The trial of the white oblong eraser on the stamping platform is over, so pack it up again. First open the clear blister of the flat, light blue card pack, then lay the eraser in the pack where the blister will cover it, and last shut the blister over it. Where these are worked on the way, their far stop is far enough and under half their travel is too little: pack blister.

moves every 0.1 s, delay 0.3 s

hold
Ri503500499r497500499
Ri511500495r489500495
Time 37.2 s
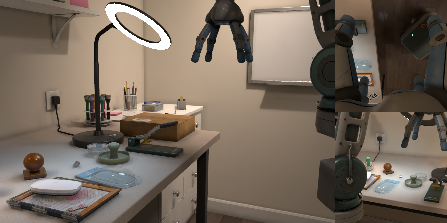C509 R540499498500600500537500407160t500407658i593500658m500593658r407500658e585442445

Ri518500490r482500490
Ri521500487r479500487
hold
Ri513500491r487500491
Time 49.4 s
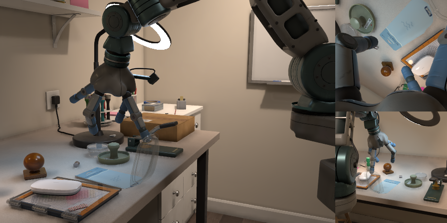C509 R463542457480595526448512416074t500453658i624500638m500546658r376500638e540452427

R515514491499500498500
R510511493499500498500
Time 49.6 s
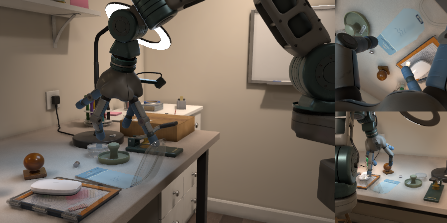C509 R467545454482595525447512416074t500453658i624500638m500546658r376500638e542451427

hold
hold
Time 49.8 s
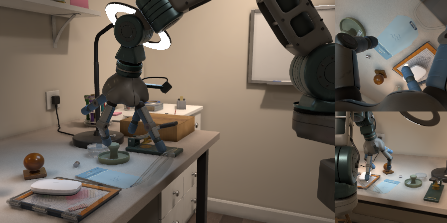C509 R470548452483595524447512416074t500453658i624500638m500546658r376500638e543451426

R500500500
hold
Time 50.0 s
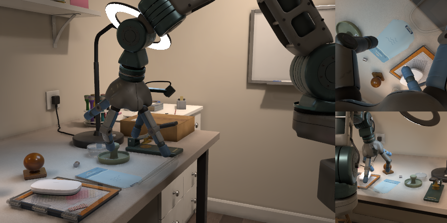C509 R471549452484596524447512416074t500453658i624500638m500546658r376500638e543451426

R496499503
R489495508
R478495505499497499500e486511504
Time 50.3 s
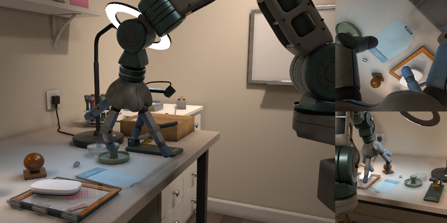C509 R471549452484596524447512416074t500453658i624500638m500546658r376500638e543451426

R468498496497494497500
R465503486495491495500
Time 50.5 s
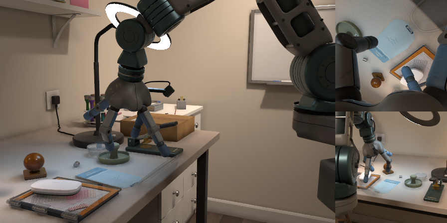C509 R469548453484596524447512416074t500453658i624500638m500546658r376500638e541452427

R465507477494488494500
R468509473493487494500
